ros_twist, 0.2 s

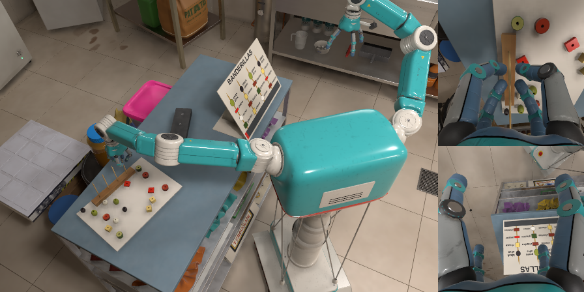R 438 -204 399, 0 0 -100, 0 100 0, 126, tips 0 -73 123, 72 0 123, 0 72 123, -72 0 123. L 289 788 129, 2 0 -100, -12 -99 0, 20, tips 0 17 123, 16 0 123, 0 -17 123, -16 0 123. Base. Camera -676 528 1313, 62 -10 -78, -22 -97 -5

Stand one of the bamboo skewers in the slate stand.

right_twist: {linear: {x: 0.000, y: 0.000, z: 0.000}, angular: {x: 0.00, y: 0.00, z: 0.00}}
right_gripper: {position: 0.126}
right_thumb: {thumb_x: 0.000, thumb_y: 0.000, thumb_z: 0.000}
right_index: {index_x: 0.000, index_y: 0.000, index_z: 0.000}
right_middle: {middle_x: 0.000, middle_y: 0.000, middle_z: 0.000}
right_ring: {ring_x: 0.000, ring_y: 0.000, ring_z: 0.000}
left_twist: {linear: {x: 0.003, y: 0.001, z: -0.106}, angular: {x: 0.00, y: 0.01, z: 0.01}}
left_gripper: {position: 0.021}
left_thumb: {thumb_x: 0.000, thumb_y: 0.000, thumb_z: 0.000}
left_index: {index_x: 0.000, index_y: 0.000, index_z: 0.000}
left_middle: {middle_x: 0.000, middle_y: 0.000, middle_z: 0.000}
left_ring: {ring_x: 0.000, ring_y: 0.000, ring_z: 0.000}
cmd_vel: {linear: {x: 0.000, y: 0.000}, angular: {z: 0.00}}
